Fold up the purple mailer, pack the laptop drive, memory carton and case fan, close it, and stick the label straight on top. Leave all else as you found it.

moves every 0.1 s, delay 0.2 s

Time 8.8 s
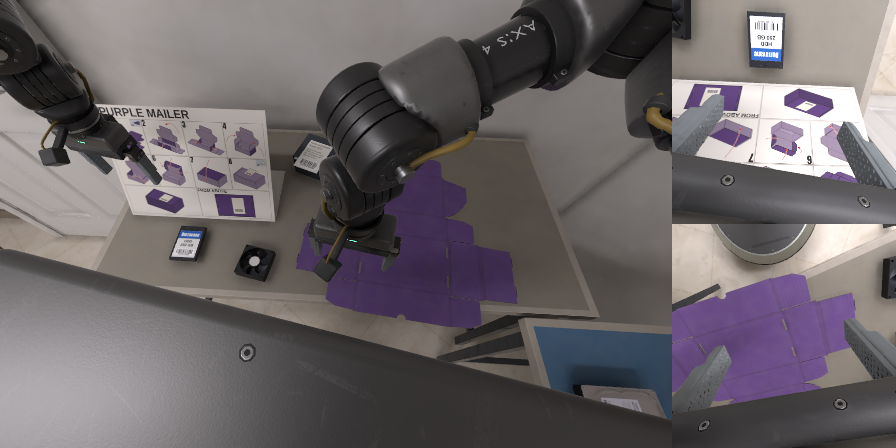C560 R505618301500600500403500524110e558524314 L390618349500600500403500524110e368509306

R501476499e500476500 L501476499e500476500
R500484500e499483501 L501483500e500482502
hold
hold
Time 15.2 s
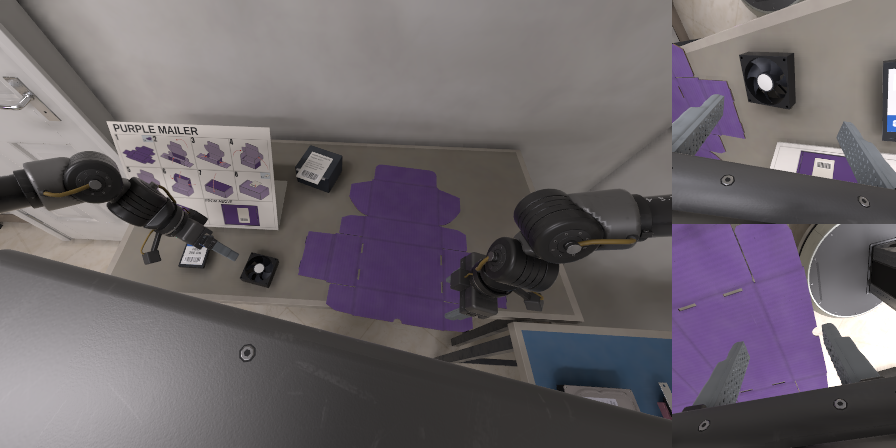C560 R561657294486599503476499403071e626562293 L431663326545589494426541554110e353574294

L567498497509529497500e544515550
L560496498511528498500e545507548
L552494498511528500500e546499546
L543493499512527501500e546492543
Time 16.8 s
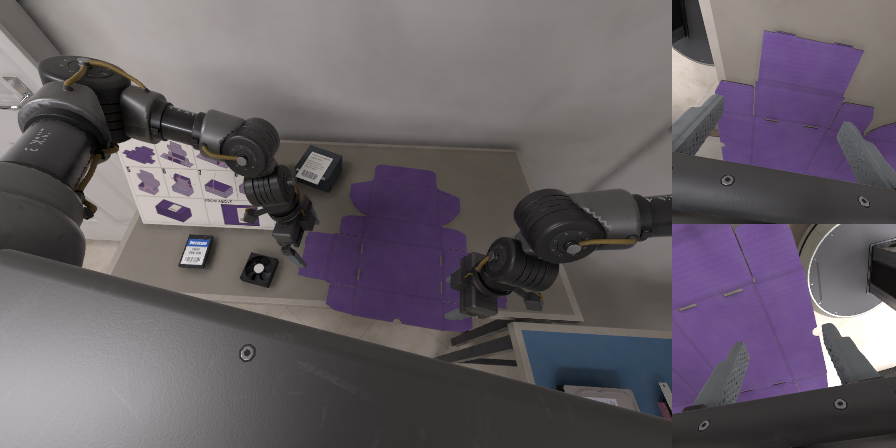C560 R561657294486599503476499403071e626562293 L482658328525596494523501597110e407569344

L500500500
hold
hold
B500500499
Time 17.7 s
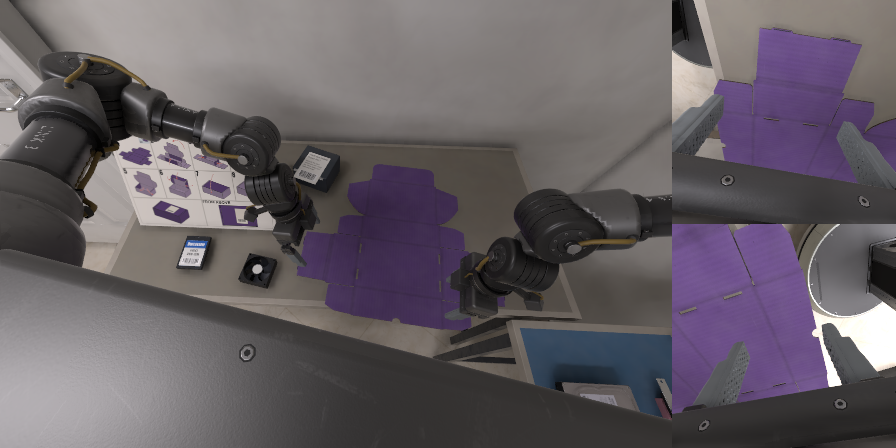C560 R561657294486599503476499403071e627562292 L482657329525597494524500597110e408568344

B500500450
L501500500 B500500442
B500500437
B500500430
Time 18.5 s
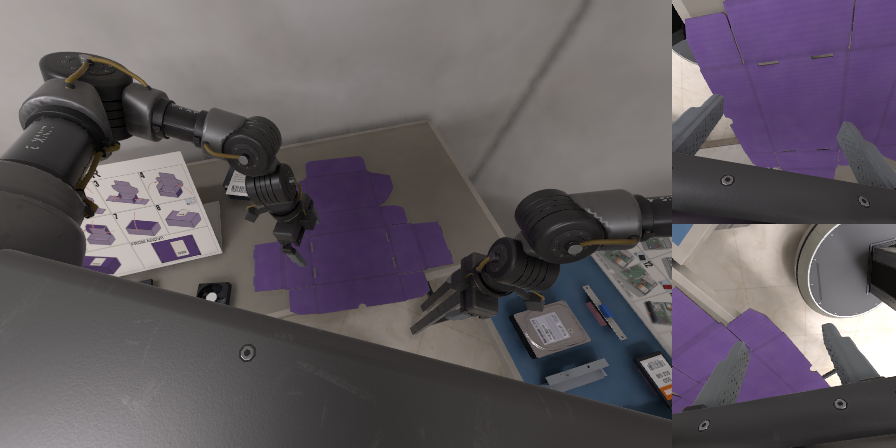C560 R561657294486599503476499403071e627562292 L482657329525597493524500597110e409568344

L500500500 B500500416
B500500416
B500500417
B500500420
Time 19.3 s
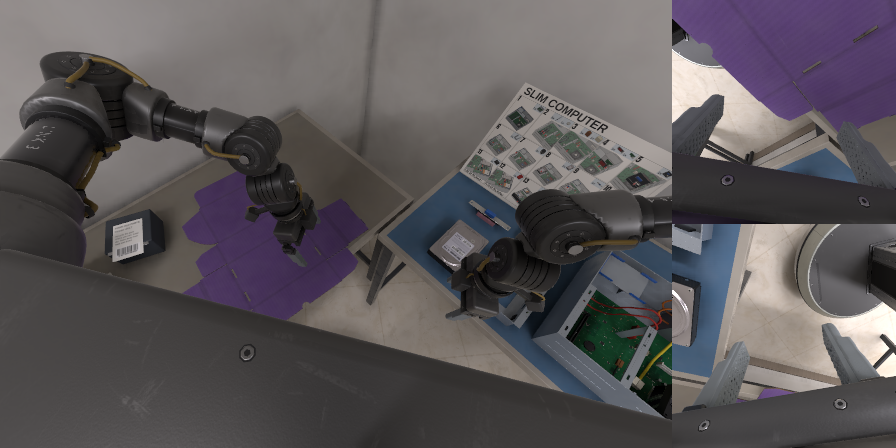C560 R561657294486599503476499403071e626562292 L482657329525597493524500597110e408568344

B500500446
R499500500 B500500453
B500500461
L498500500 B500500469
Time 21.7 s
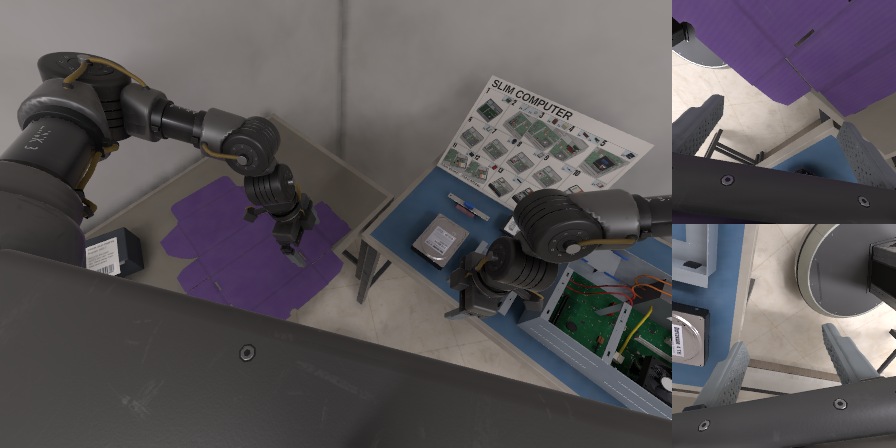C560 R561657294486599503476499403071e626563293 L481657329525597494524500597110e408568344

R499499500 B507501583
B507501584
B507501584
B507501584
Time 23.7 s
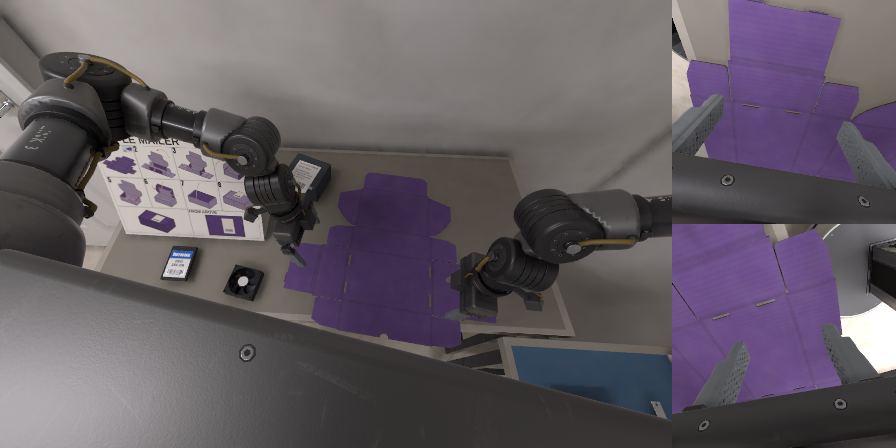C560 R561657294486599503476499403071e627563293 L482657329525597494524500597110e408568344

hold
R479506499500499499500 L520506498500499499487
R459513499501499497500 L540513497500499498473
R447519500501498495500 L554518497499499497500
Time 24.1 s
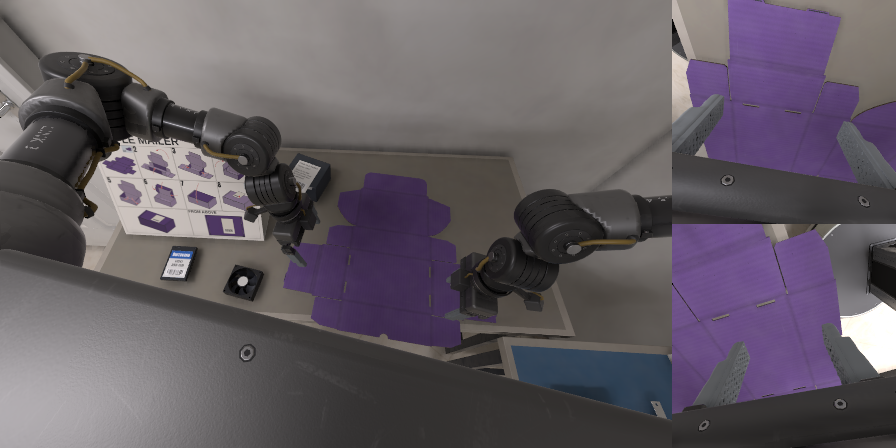C560 R561657294486599503476499403071e626563292 L482657329525597494524500597110e408568344

R449522500502498494500 L553519498499499496477
R463531493502497493500e434528525 L553518496500498496500e545519500
R478541482503497493500e447537511 L553519494500498496483e545519498
R493544471503497493500 L553519493500498496500
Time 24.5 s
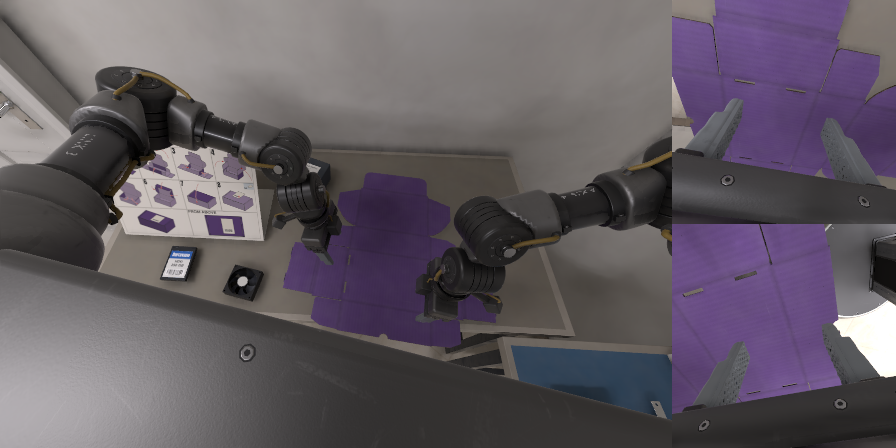C560 R544664293491600504478502402071e604570306 L499663327528596493523501597069e423575345

R498541466503497495500 L554521494500498496485
R500525476502498497500 L553522494500498496500
R499511489 L550525494499498495500
L547528493499498494500e534525484
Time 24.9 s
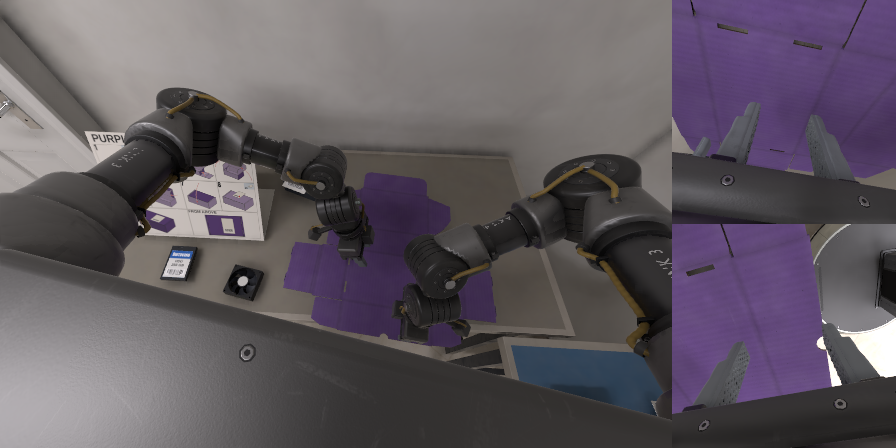C560 R538679285500600507483507402071e587585309 L519671325533594493520500598040e440583344

L542530493499497494500e529525482
R500500499 L527521495500498496500
L511509498
hold
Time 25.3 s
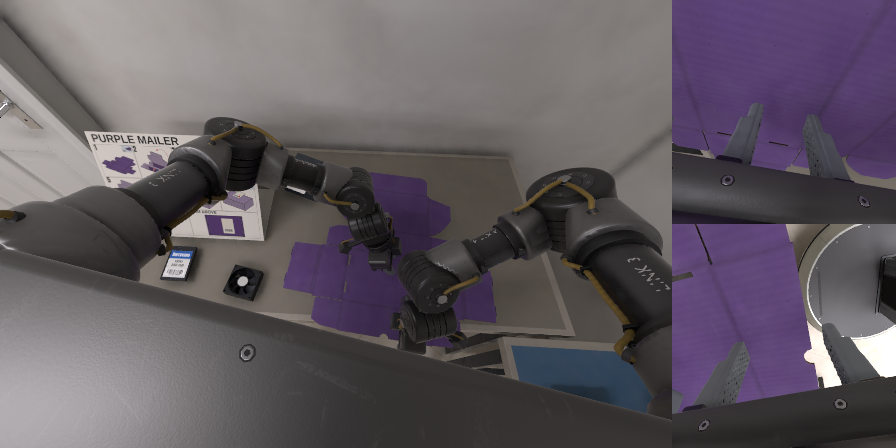C560 R538682282501600508484508402071e585589308 L538681323540591493517500598040e455593338

L499500500500500499500
L499500500
hold
L500501500
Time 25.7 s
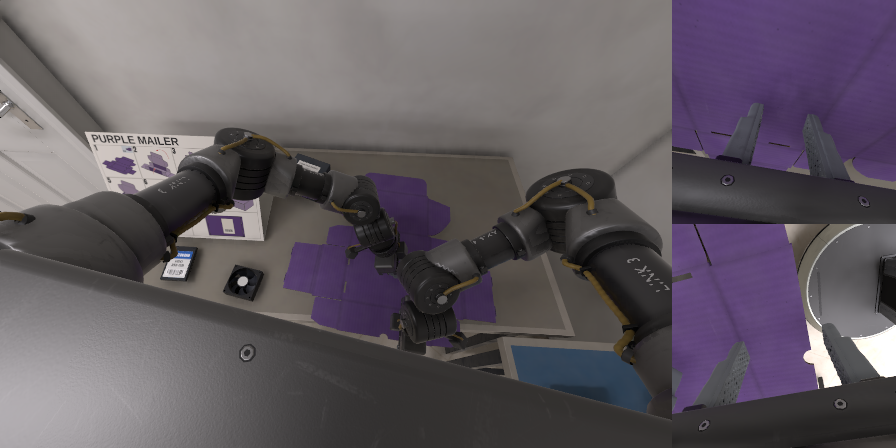C560 R538682282501600508484508402071e585589307 L541684322541591493517500599040e456595336

L500504500
L499506500
L499506500
L500506500
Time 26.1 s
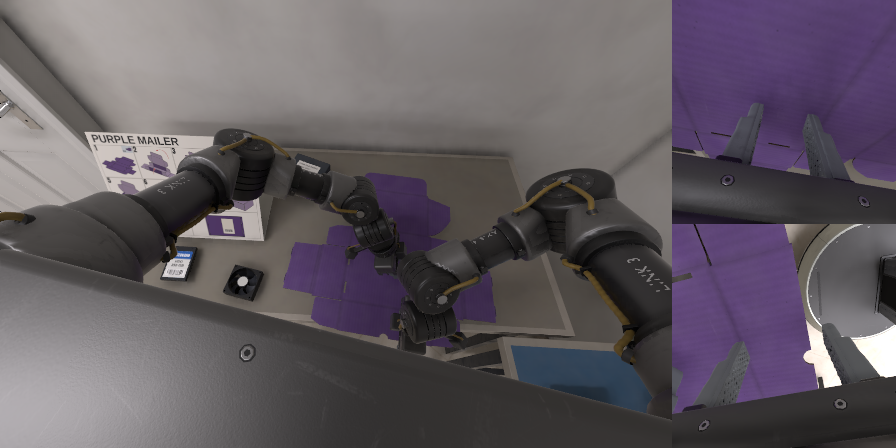C560 R538682282501600508484508402071e585589308 L541684322542591493517500599040e456595336

L500506500
L500506500
L500506500
L500500500
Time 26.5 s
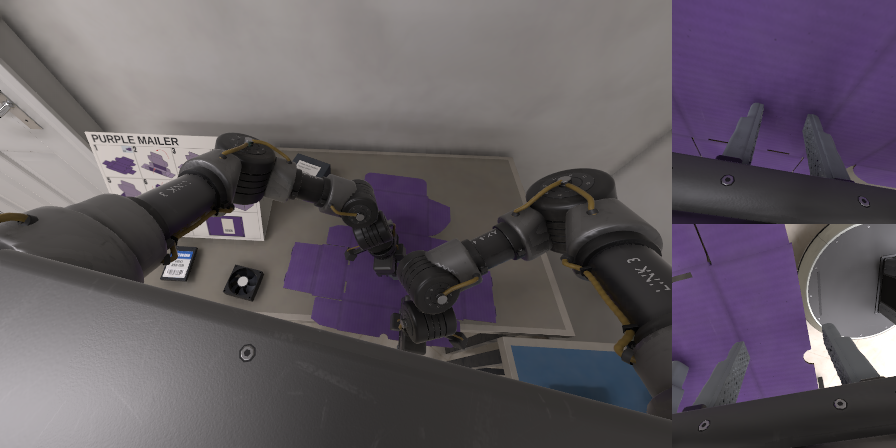C560 R538682282501600508484508402071e585589307 L541687322542591493517500599040e456597335

hold
hold
hold
hold
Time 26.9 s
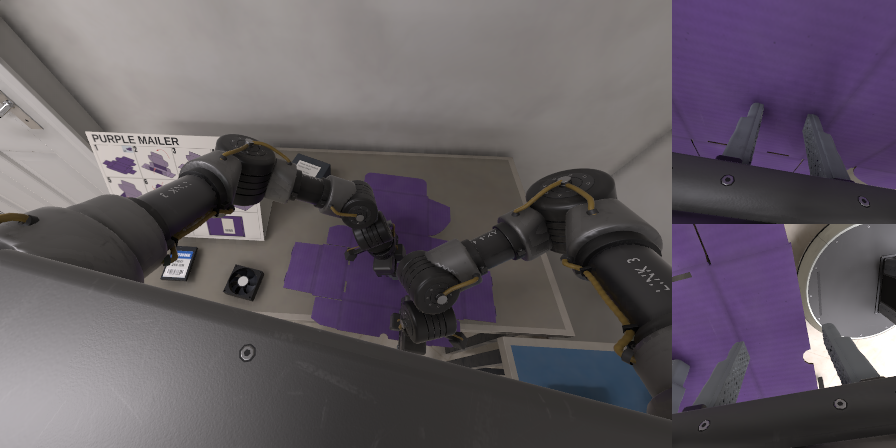C560 R538682282501600508484508402071e585589308 L541687322542591493517500599040e456597335

hold
R500509502 L500503499
R500518504502500500500 L500505499
R501520504508500499500 L500508498
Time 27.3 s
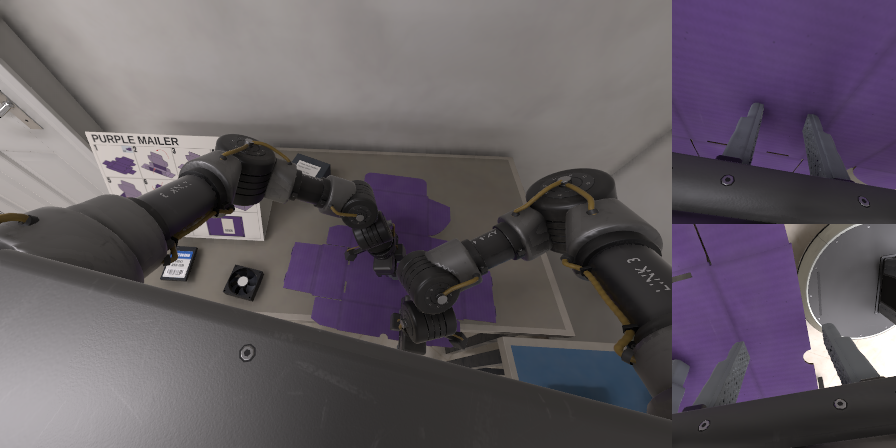C560 R538682282501600508484508402071e585589308 L541687322542591493517500599040e456597335

R501514505513500498500 L500510498
R501506505514500497500 L500511498
R501500506512500498500
R501497507509500499500
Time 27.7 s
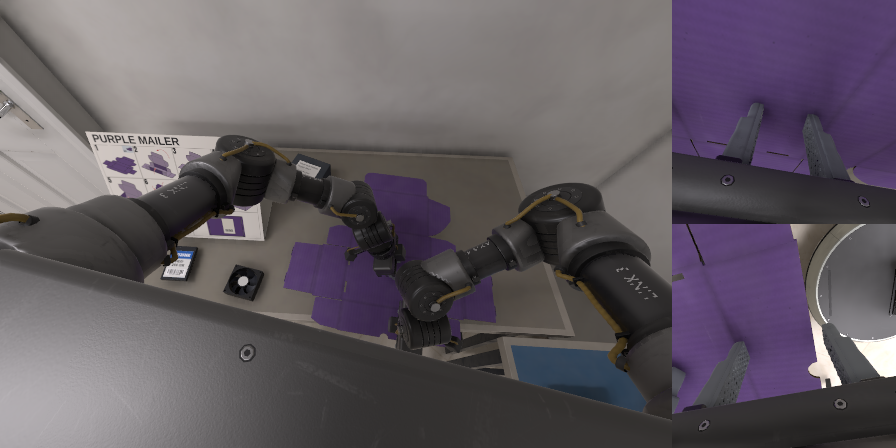C560 R539689283503599517484517403071e584595305 L541688323542590493517500599040e456597335

R502495507507500499500 L499511497
R502493506505500499500e480495506 L499511496
R501490505503500499497e477488510
R502485506503500499500e474483512 L499511495
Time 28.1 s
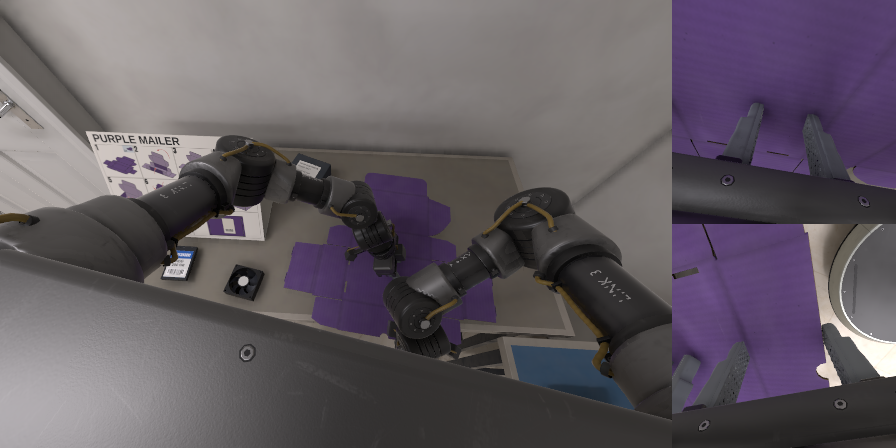C560 R539688286505595529484530406072e576597306 L541688323542590493517500599040e456598335

R502482508
R503479511503500500500
R504479514501500501500e498476510
R508481517498499505500e540473507 L500511496
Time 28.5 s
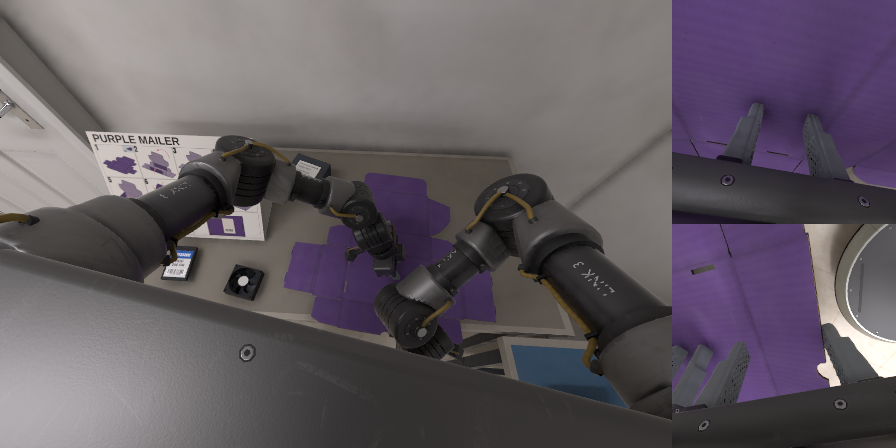C560 R539683286505594532485533407070e568592309 L541688323543590494516499599039e456598335

R511483522494498509500e587474495 L500510497
R516487527492497512500e615479477 L500510498
R518490531491497514500e611482464
R517494533490498514500e588483463
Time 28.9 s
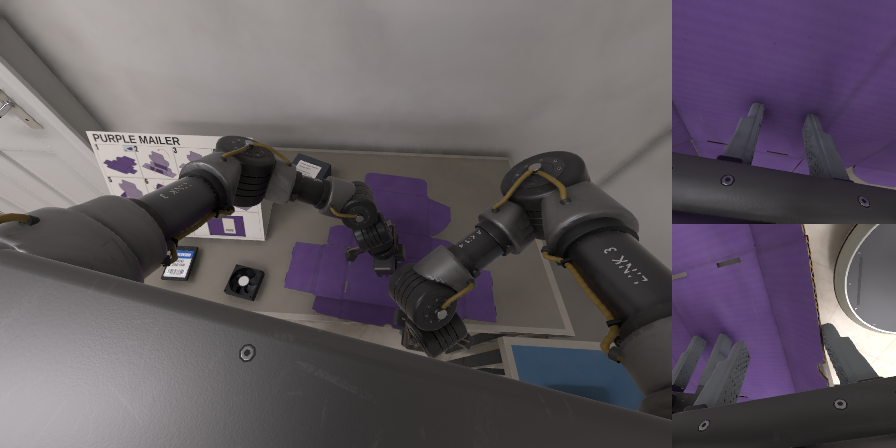C560 R541676290500596529484528405070e581584311 L542688323543590493516499599039e457598335

R515497533490499513500e562484469
R512499533493499509500
R509502531
R507507528
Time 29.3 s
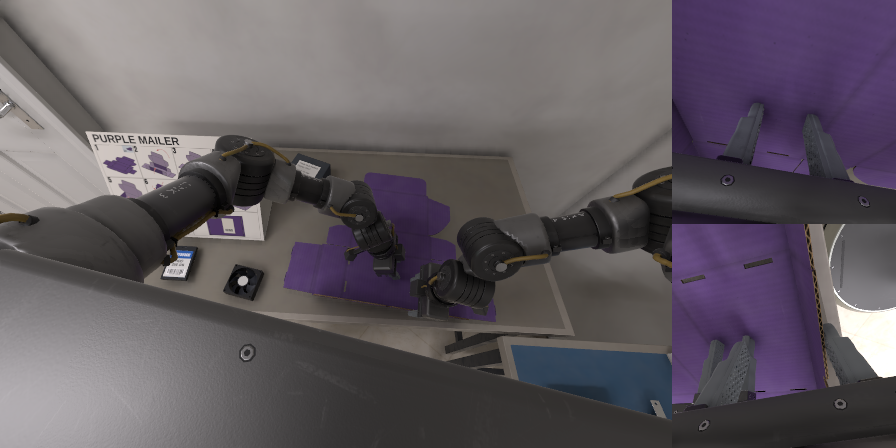C560 R546673301483597515482512402069e613577300 L541688323542590493516500599039e456598335

R506510526501500501500
R505513522
R504514518
R503510513
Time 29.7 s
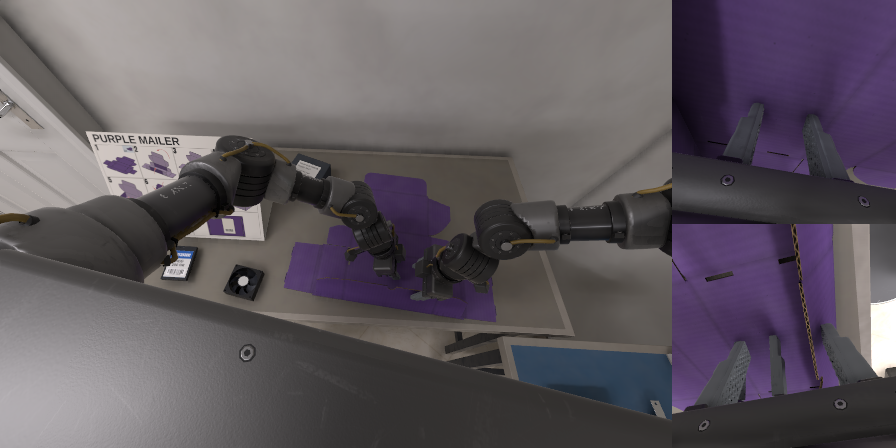C560 R548675310479597512482508402069e617576298 L541688323542590493516500599039e456598335

hold
R502504505
hold
hold
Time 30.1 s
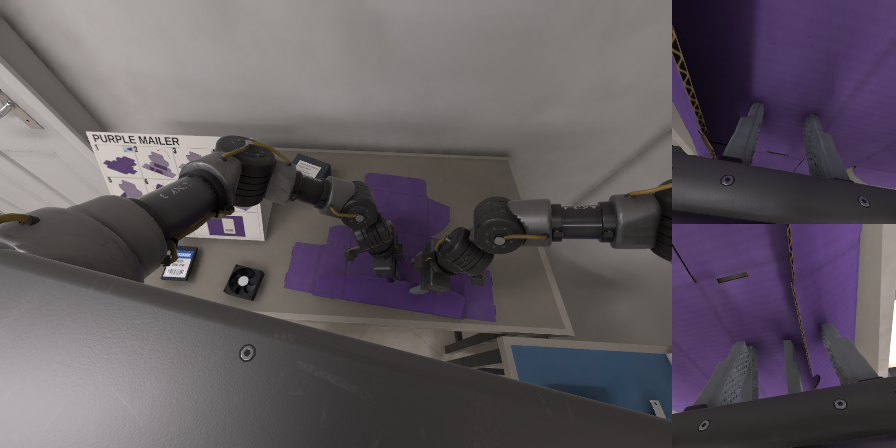C560 R549678315479597511482508402070e617578298 L541688323542590493516500599039e456598335

hold
R502502504
hold
hold
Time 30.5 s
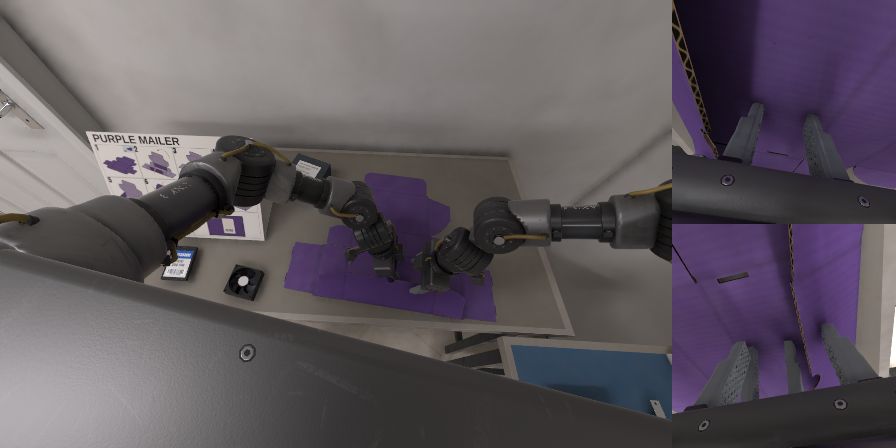C560 R549678315479597511482508402070e616578298 L541688323542590493516500599039e456598335

R503483496501500500504
R506465492499501501534e512473500
R518461503496504503500
R530474520493507505540
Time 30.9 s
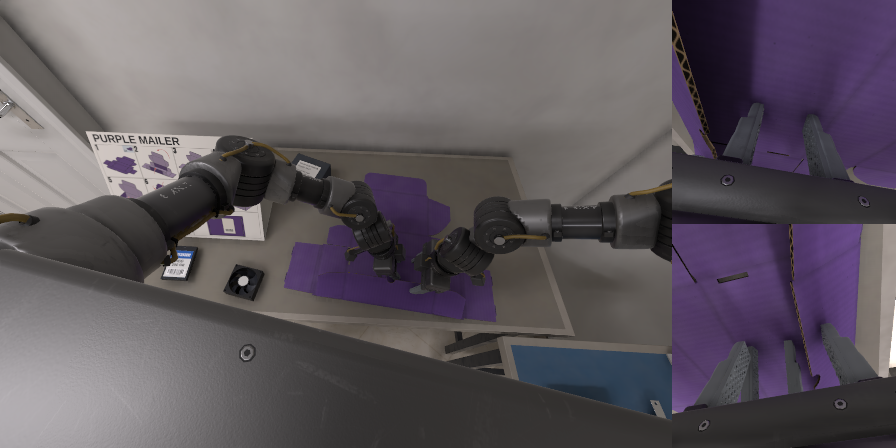C560 R549677314479597511482508402069e617577297 L541688323542590493516500599039e456598335

R533490538493509505527
R527502549496510505500
R519510557498510504500e492503506
R514514560500510503500e484506512
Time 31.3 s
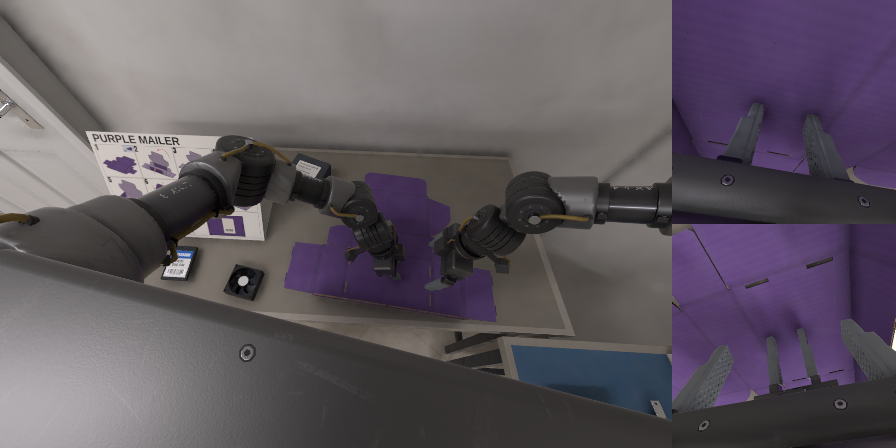C560 R558666319475597506474500403110e624567294 L541687323542590493516500599039e456598335

R513515562501509503500
R513516562501509502500
R514515562501510503500
R513516560501510503500
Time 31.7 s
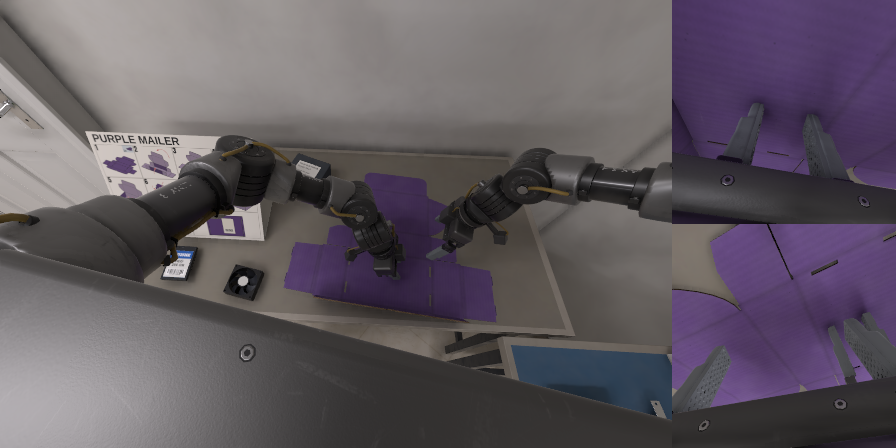C560 R564670341471595508462497407110e620569298 L541687323542590493516500599039e456598335

R513517557501510502500
R510520551501509501500
R505525533501506501500
R501530515
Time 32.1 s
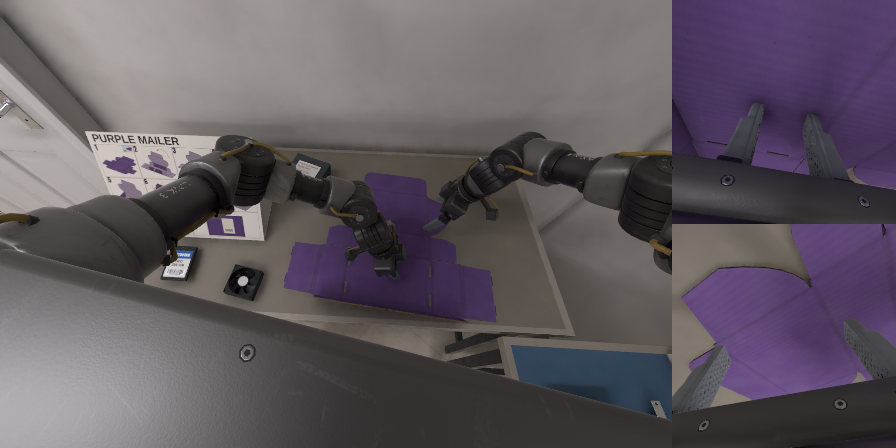C560 R569676364469594512451495413110e605576305 L541687323542590493516500599039e456597335

R500523502
hold
R501503501
hold
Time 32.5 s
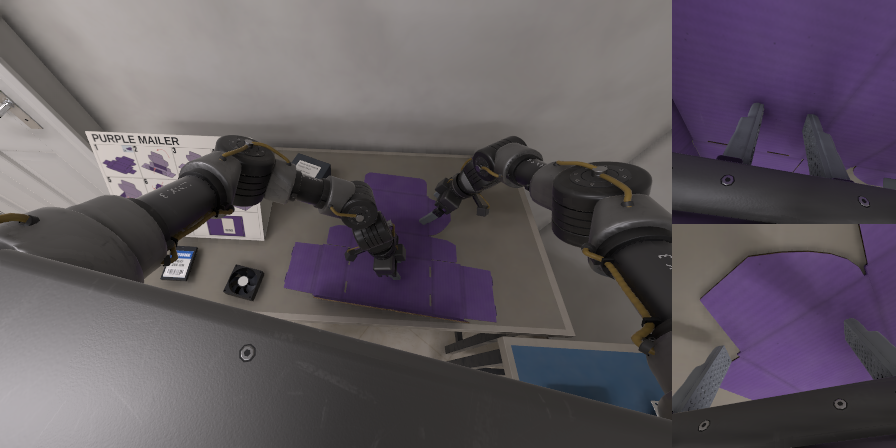C560 R571685372469594514447495416110e591585308 L541687323542590493516500599039e456598335

hold
hold
hold
hold
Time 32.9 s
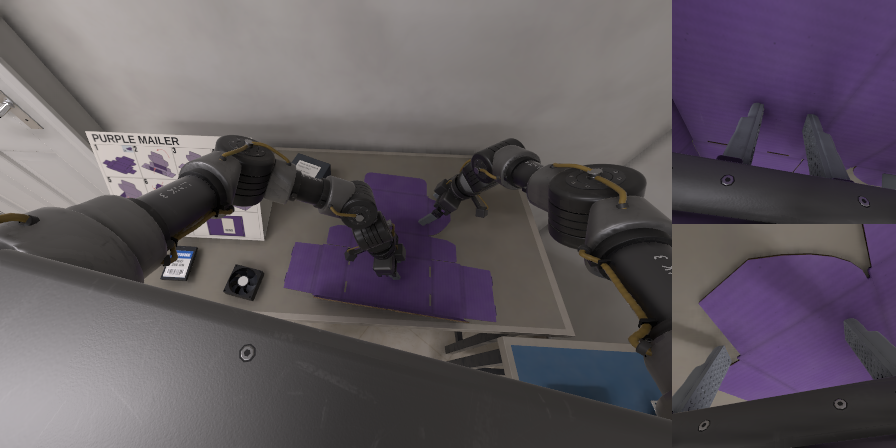C560 R571686372469594515446496416110e590586308 L541687323542590493516500599039e456598335

R501502501
hold
R501502501
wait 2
R500504501 L500510499
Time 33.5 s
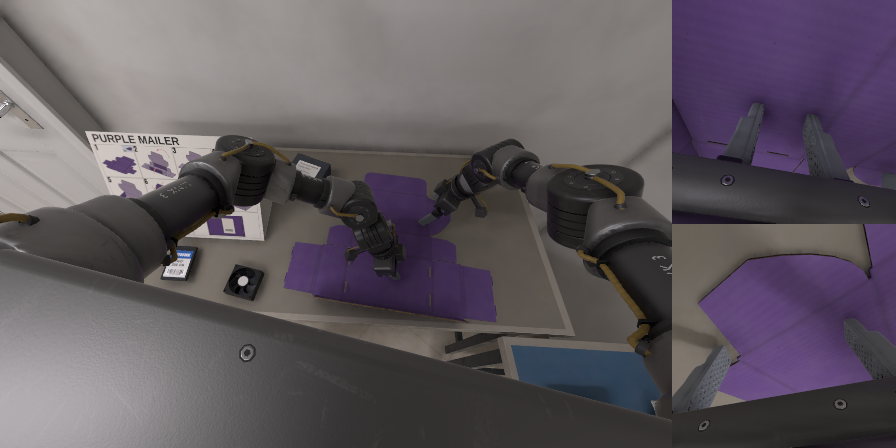C560 R571686372469594515446496416110e590586308 L541687323542590493516500599039e456598335

R500507500
R499507499 L500510500500500501500
R499504498
R498501498
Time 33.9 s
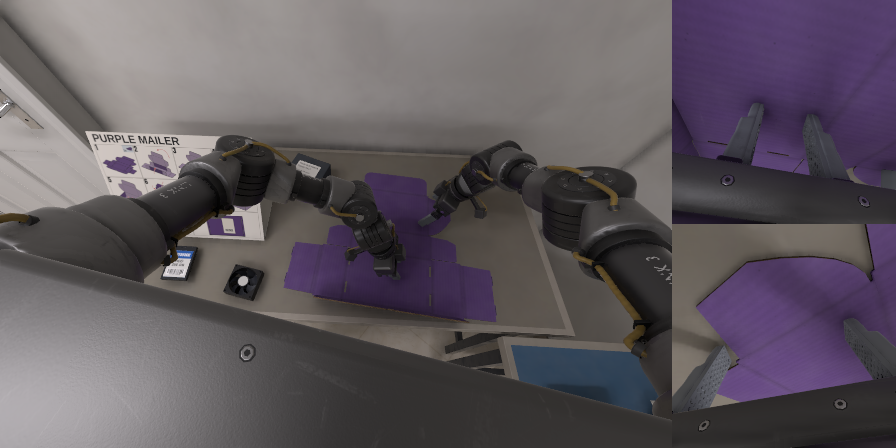C560 R571687372469594515446496416110e589587308 L541687323542590493516500599039e456598335

R499501497
R498501496 L500510501
R497500495
R497494494499500501500 L500510502
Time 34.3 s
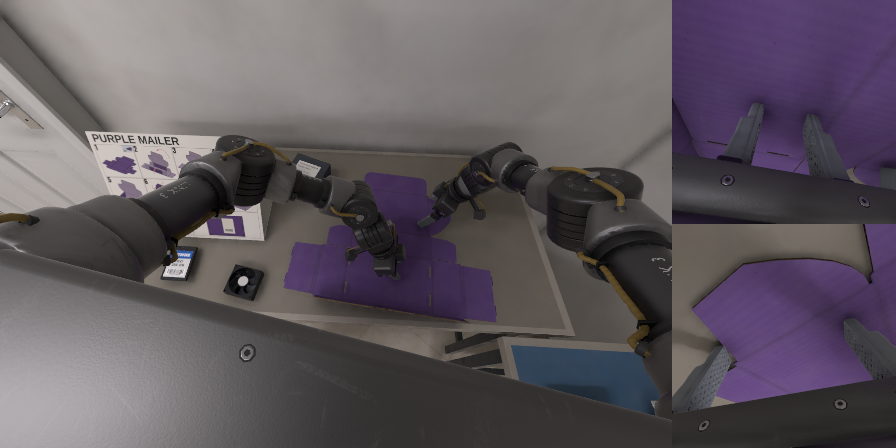C560 R570687371469594516446497416110e590587307 L541687323542590493516500599039e456597335

R497486493499500502500
R497479491499499503500e527480496
R496474489499499504500 L501510503
R496470485499499505500
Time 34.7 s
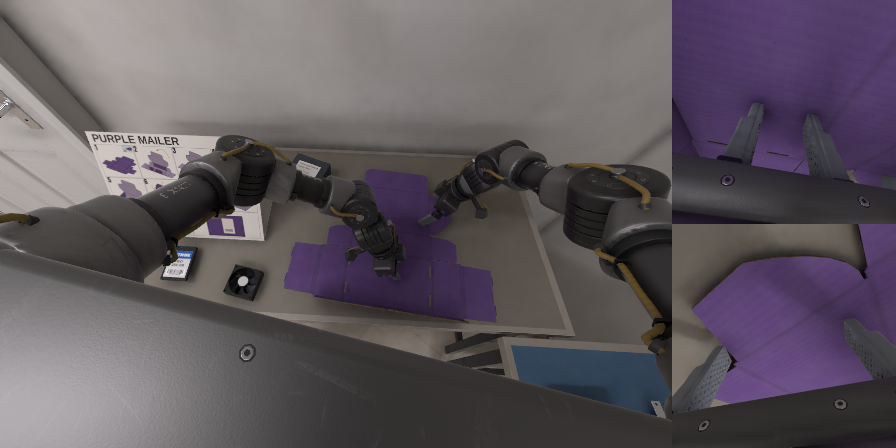C560 R570683371469593518446498416110e595584306 L541687323542590493516500599039e456597335

R496468482500498506500
R496472479501497507500
R496479480500497507500
R498501493497499503500 L500510502
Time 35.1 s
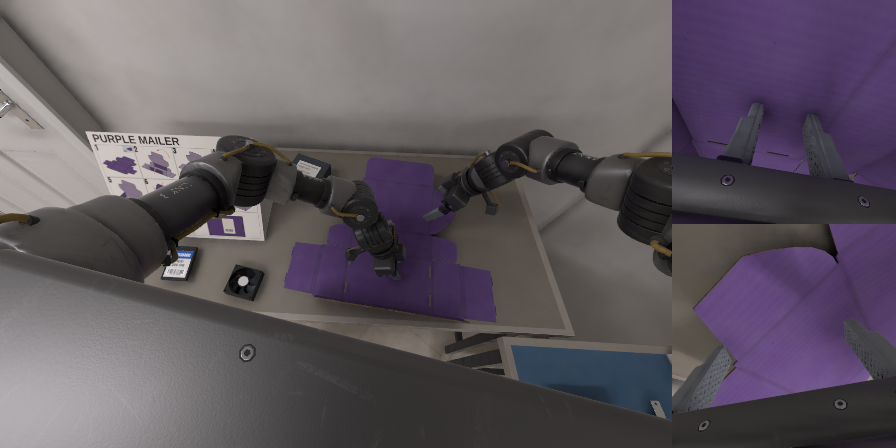C560 R570671368465591520448499415110e609576303 L541688323542590493516500599039e457598335

R500524509494502497500
R501542518493503494500
R501547517493502494500 L500510501
R503541514496501496500
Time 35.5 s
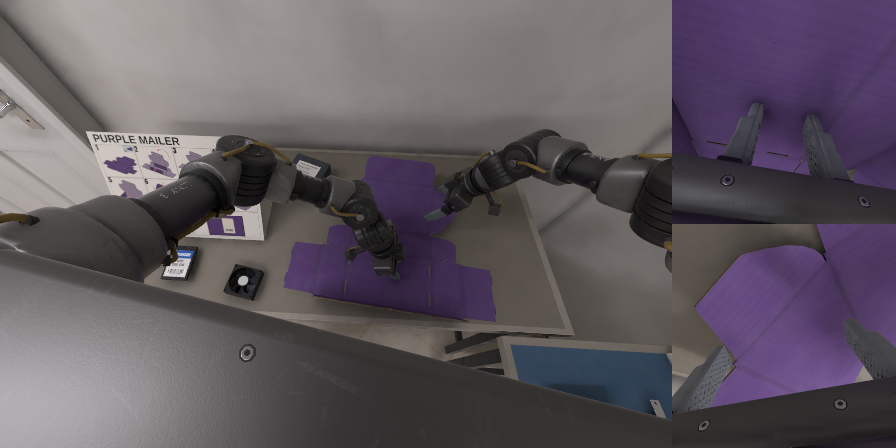C560 R569672368464591519448497415110e611575302 L541688323542591493516500599039e456598336

R503533508
R502520502502500502500
R501508498504499505500
R500496496503499505500
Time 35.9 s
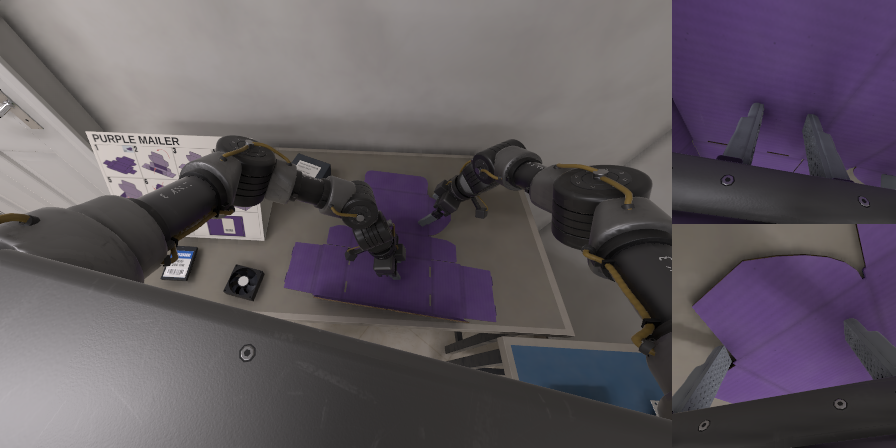C560 R570687371468594515447496415110e592586307 L541688323542590493516500599039e457598335

R500489495
R499475496500499501500e527477497
R500464495e532469497
R501455490500497500500
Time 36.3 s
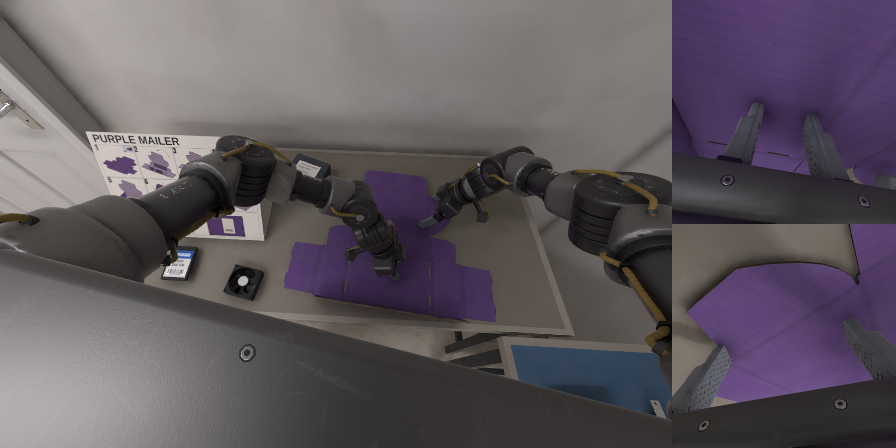C560 R570684370463591518448496415110e598586305 L541688323542590493516500599039e456598335

R501452484499496500500
R500449478499494501500
R499449472499493501500
R498451464499492501500
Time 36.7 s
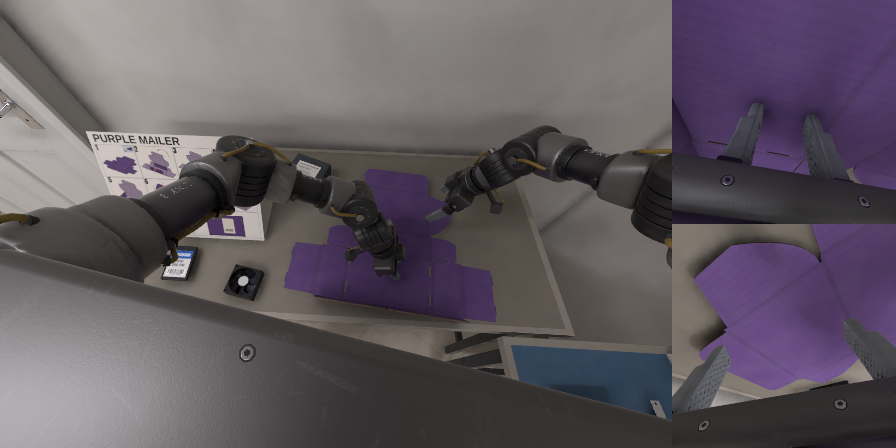C560 R570667365463591517451497413110e611573303 L541688323542590493516500599039e456598335

R497456458499491500500e532467479
R497460451499490500500e531470476 L500510500
R497466446499489500500e529475474
R497473444499489501500e527481474
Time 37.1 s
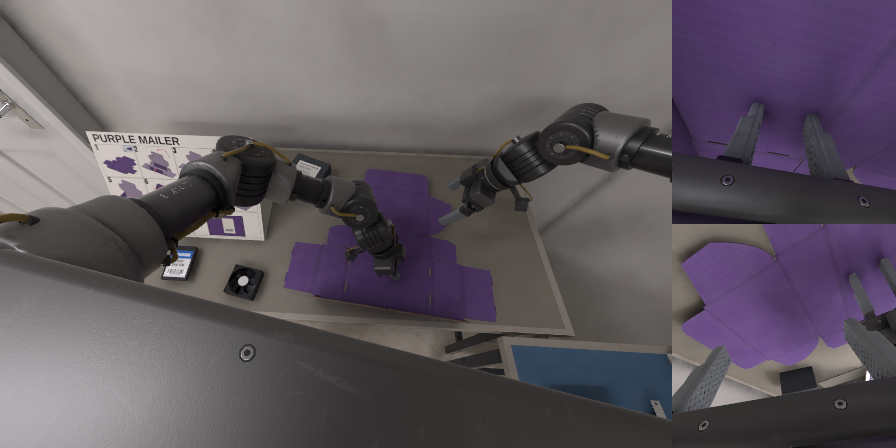C560 R568648350462591513461497408110e625560295 L541687323542590493516500599039e456597335

R497481447499489501500e522486476
R499490465499492501500
R500497486
hold
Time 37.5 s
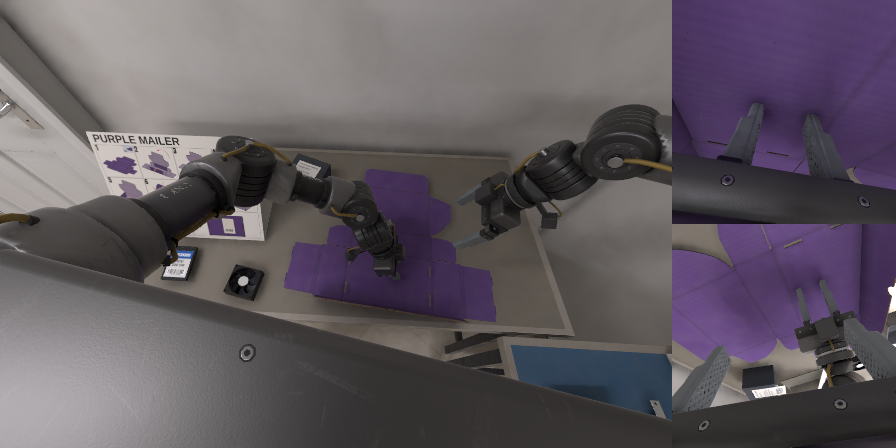C560 R567638330460591508473497404110e635552285 L541688323542590493516500599039e456598335

hold
hold
hold
R503515518499503499500
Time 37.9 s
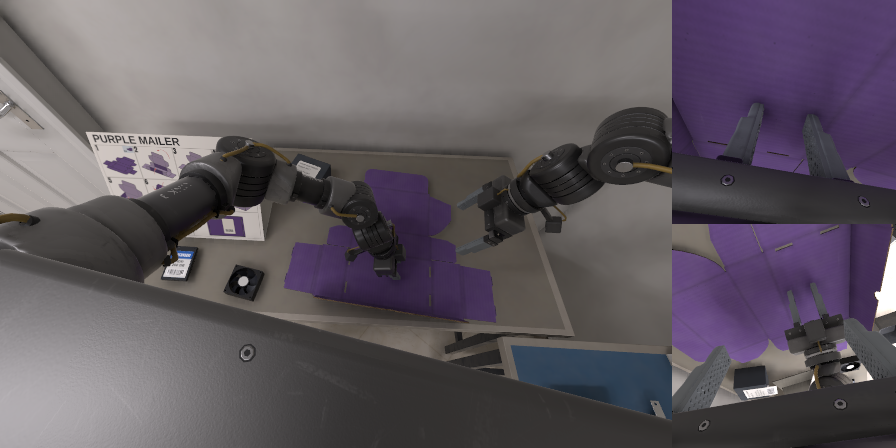C560 R567637328460591507475496403110e637552283 L541688323542590493516500599039e456598335

R505528536499507499500
R505538548499509498500
R505538551499510498500
R505537550499510498500
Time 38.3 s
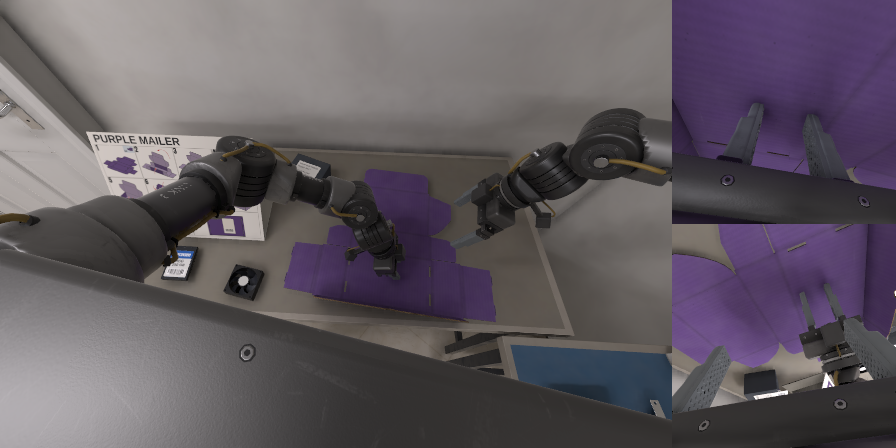C560 R568644336461592508470495405110e634555287 L541688323542590493516500599039e456598335

R506537548500509498500e467521526
R506538548500509498500e463521526
R506538549500509498500
R505537548500510498500
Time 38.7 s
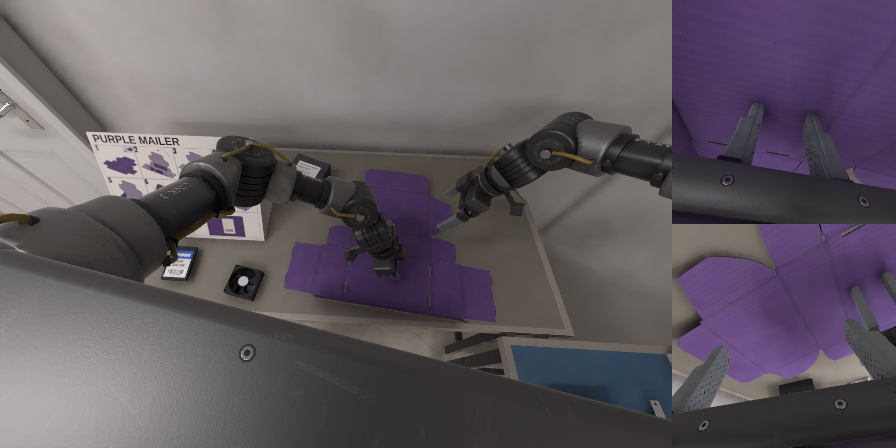C560 R569658354464593511459495409110e622563297 L541688323542590493516500599039e456598335

R505537544500509497500
R503537531500506498500
R501537517501503499500
R500538505501502499500
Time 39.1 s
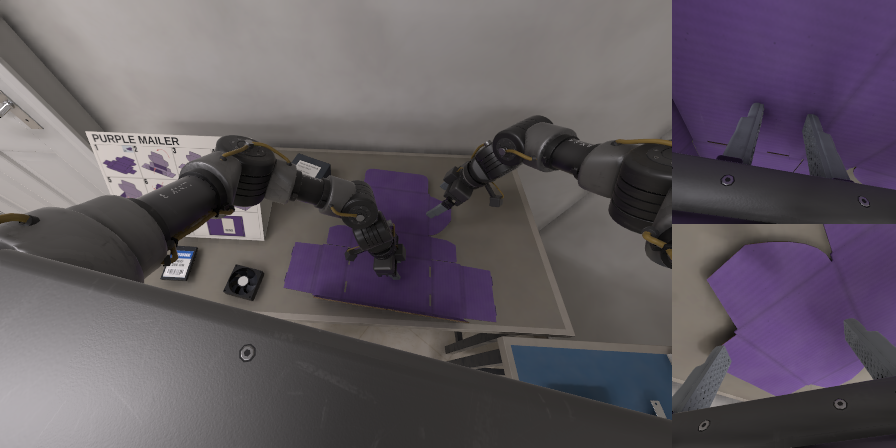C560 R571671371468594514448495415110e604573306 L541687323542590493516500599039e456598335

R500536500
R500524499
hold
R501503502500500500500
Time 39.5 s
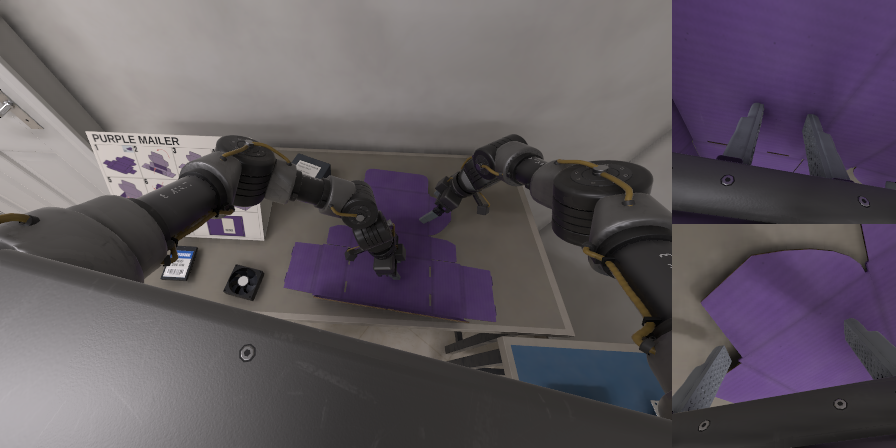C560 R571685373469594515447496416110e591584308 L541688323542590493516500599039e456598335

R501501501
hold
R501503501
R501507501 L500511500
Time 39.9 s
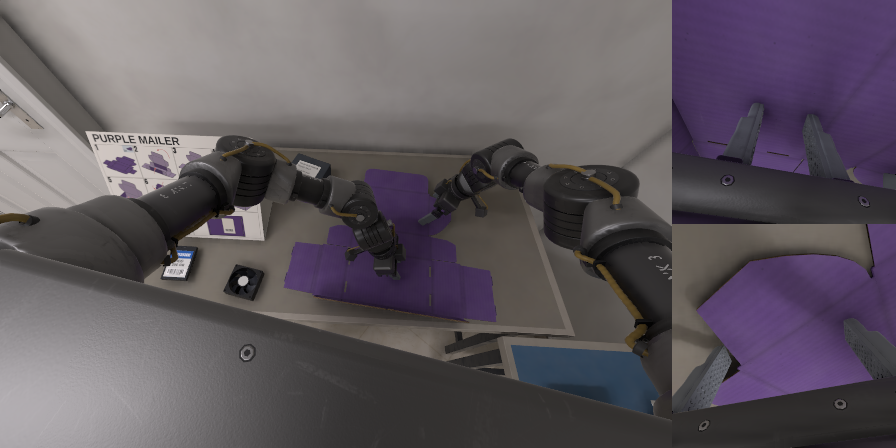C560 R571686373469594515447496416110e589586308 L541688323542590493516500599039e456598335

R500508499
R499506498
R498503498
R498502497499500500500
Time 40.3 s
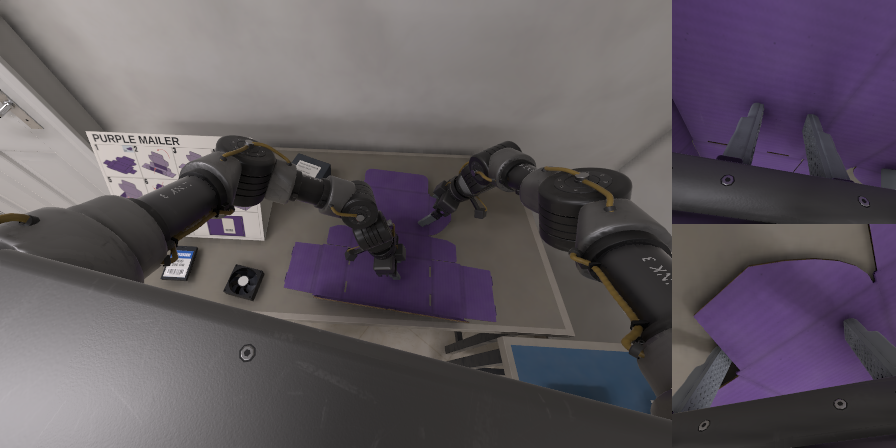C560 R571687372469594515447496416110e588588308 L541688323542590493516500599039e456598335

R498502497 L500511501
R497502495
R496498493499500501500 L500511502
R496490492499500502500
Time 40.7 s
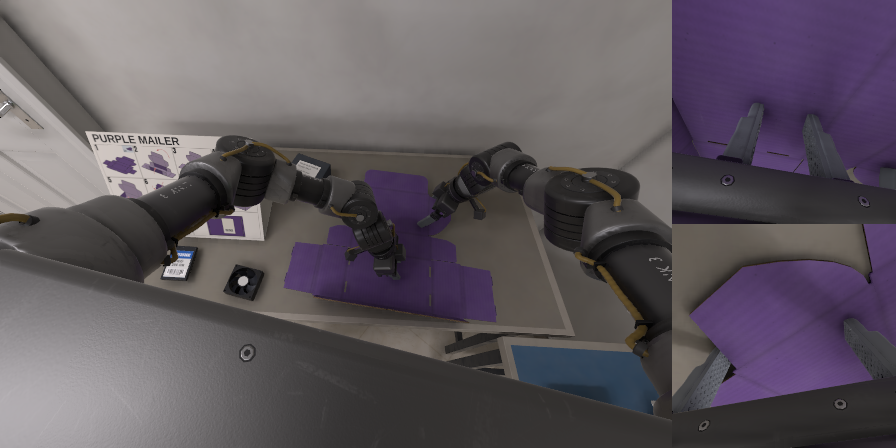C560 R570688371470594515446497416110e589587307 L541688323542590493516500599039e456598335

R496483491499500503500
R496478490499499504500
R496474487499499504500
R495470485500498505500e535478490
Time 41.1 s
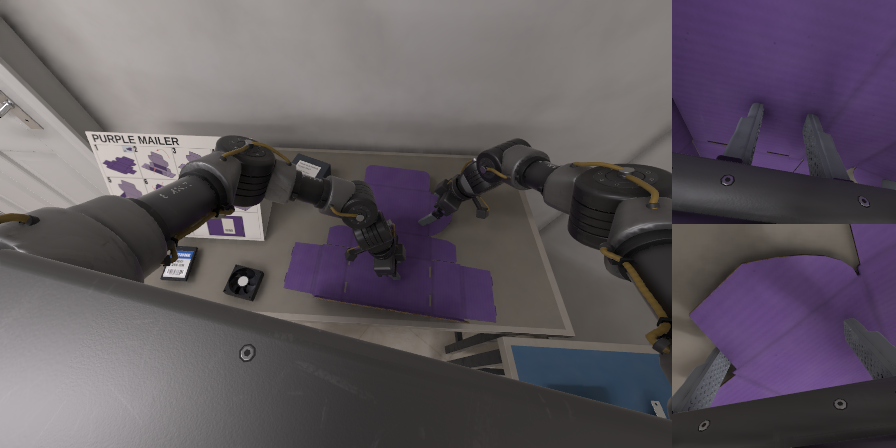C560 R570682371469593517446498416110e597584306 L541688323542590493516500599039e456598335

R496470483501498507500
R496473482502497508500
R498488490500498505500
R500511505496500499500
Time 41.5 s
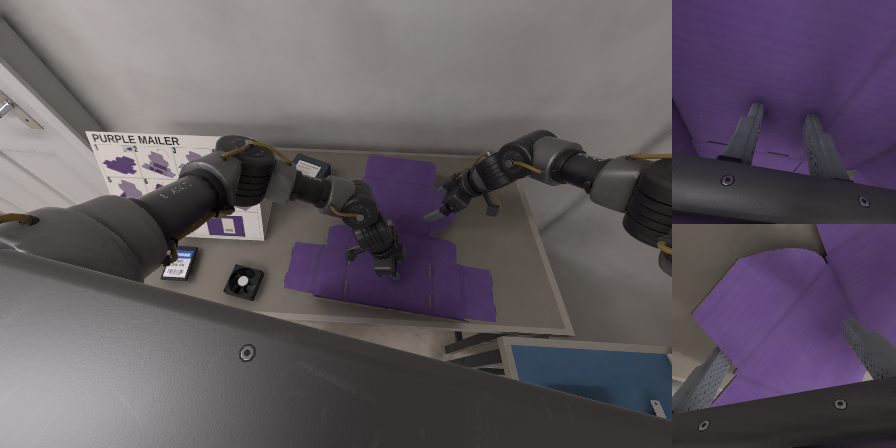C560 R569670366463591520448498415110e610576302 L541687323542590493516500599039e456598335

R502532517493502495500 L500510502
R503544520493502494500 L500510501
R502544516496502495500
R502539510498501497500
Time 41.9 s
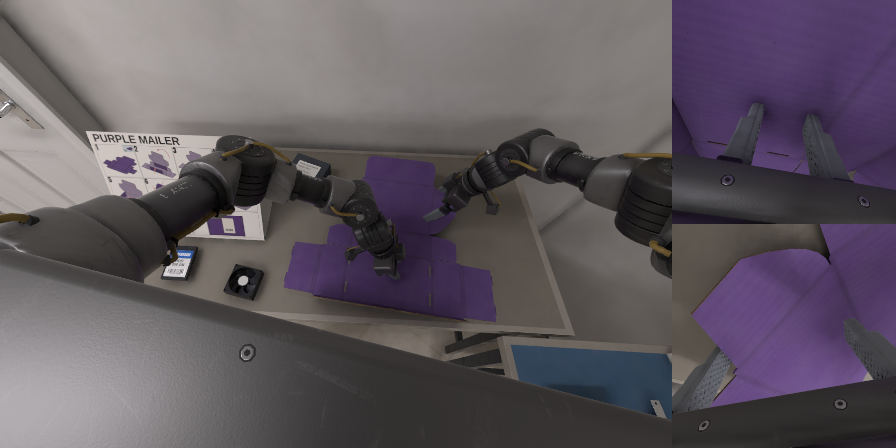C560 R570674369465592517448496415110e608576303 L541687323542590493516500599039e456598335

R502527505500500500500
R502515500502499504500
R501502498504499505500
R500493496
